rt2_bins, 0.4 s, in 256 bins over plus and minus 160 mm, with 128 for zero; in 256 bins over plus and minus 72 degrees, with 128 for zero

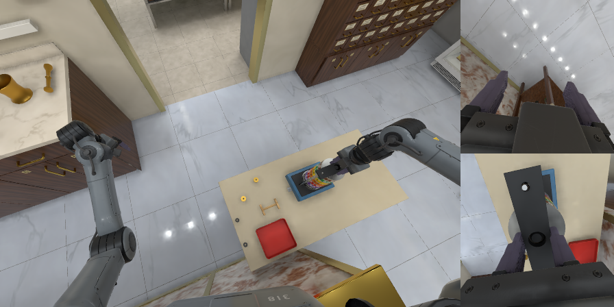R 379 -480 305, 0 0 -100, -96 -26 0, 41. L 508 431 332, 0 0 -100, 81 -58 0, 94. Base. Camera 216 -6 1012, 36 -4 -93, -11 -99 0

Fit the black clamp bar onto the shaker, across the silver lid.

0 128 128 119 128 128 128 185 128 128 128 128 128 128 0 128 128 128
